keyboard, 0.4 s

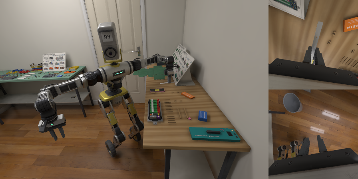R -459 520 512, 0 100 0, -91 0 -42, 27. L 285 530 1124, 0 100 0, 3 0 -100, 13. Base. Camera 612, -4 46 89, 100 9 0

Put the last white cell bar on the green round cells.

L> a52 r5 s94 q27 x13
